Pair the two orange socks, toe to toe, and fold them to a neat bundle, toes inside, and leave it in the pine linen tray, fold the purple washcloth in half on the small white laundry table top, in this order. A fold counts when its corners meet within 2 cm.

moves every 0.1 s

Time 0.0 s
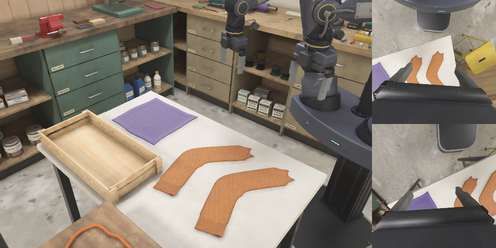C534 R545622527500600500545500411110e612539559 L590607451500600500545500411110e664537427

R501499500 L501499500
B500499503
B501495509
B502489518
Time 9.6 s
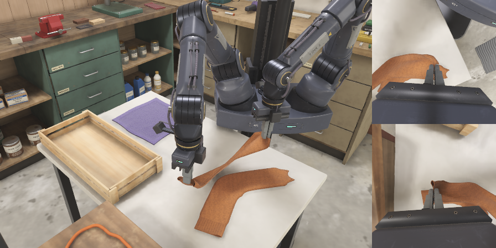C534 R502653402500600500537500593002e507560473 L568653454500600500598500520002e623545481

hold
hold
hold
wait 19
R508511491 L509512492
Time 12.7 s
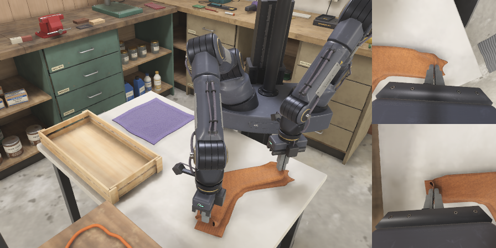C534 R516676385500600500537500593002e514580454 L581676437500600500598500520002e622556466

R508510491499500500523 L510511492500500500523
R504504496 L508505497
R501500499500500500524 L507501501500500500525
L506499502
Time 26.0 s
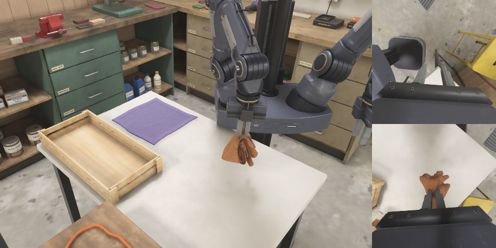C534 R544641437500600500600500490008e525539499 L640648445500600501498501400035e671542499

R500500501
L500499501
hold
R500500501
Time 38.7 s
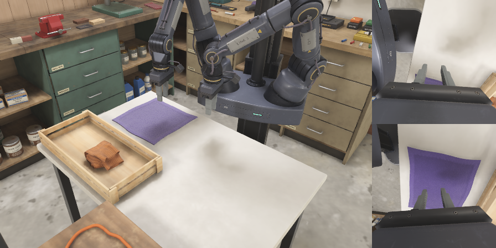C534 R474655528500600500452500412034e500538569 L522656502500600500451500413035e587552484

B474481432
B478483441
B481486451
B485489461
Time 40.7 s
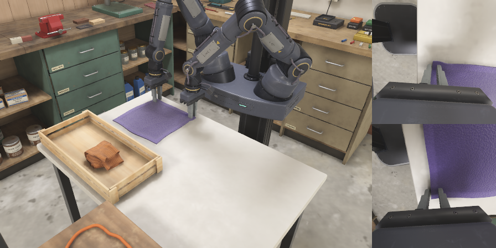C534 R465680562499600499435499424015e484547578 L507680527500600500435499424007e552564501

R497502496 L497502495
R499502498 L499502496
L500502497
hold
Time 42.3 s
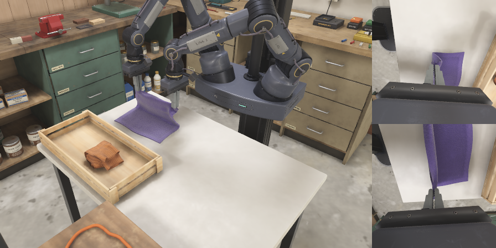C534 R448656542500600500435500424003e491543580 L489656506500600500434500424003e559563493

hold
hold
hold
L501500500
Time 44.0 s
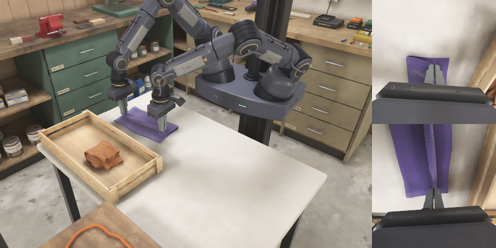C534 R433674523501600500441501419003e477561558 L477674490500600500440500420003e547581489

R496508495 L497509494
hold
L500500499500500501500
hold
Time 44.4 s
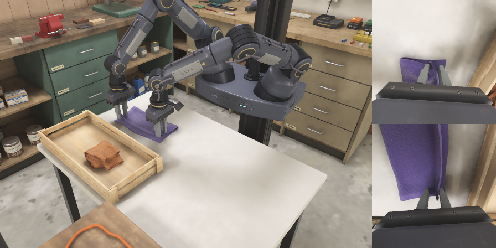C534 R432677521500600500441500419025e476563556 L476677489500600500440500420025e546583489

hold
L501499501
hold
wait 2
R501490500500500500504 L502490500500500500505
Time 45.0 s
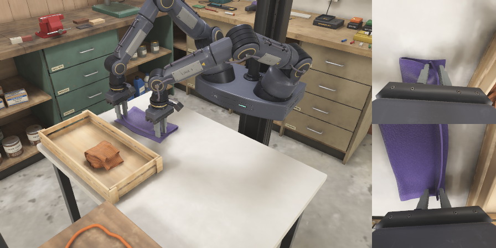C534 R432677521500600500441500419025e476563556 L476677489500600500440500420025e546583489

R501480500500500500510 L502480500500500500510
R502473500 L501473501
R502471501500500500518 L502471502500500500516e507490500
R505466505 L505466505
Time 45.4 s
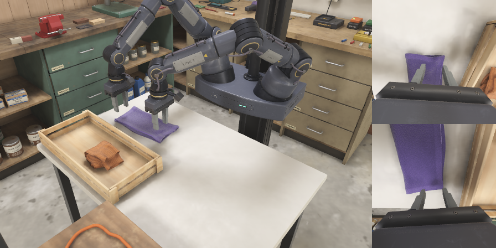C534 R432665521500600500441500419043e479558560 L476665489500600500440500420043e549578489

R509461511500500500510 L509462511500500500510
R515457519 L514457519
R518455523500500500507 L518455524500500500507
R518460522 L518460522
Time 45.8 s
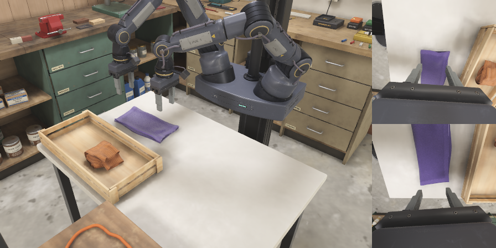C534 R438647529500600499441499419060e487547571 L482647497500600499440499420060e556566492

R514469518 L515469518
R508482511 L509482510
hold
R501499500
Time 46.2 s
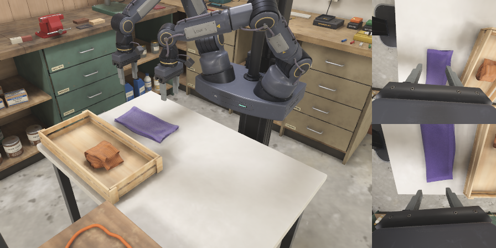C534 R441641533500600500441500419060e492543579 L485641501500600500440500420060e560561494

hold
hold
hold
hold
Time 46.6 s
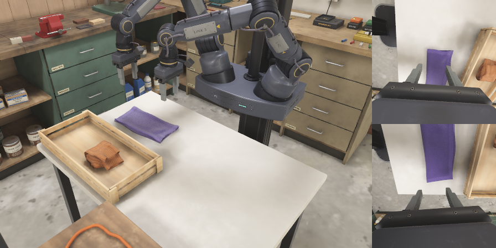C534 R441641533500600500441500419060e492543579 L485641501500600500440500420060e560561494

hold
hold
hold
hold
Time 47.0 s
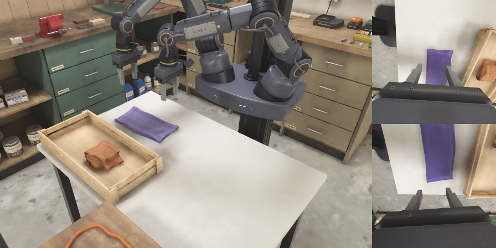C534 R441641533500600500441500419060e492543579 L485641501500600500440500420060e560561494

done
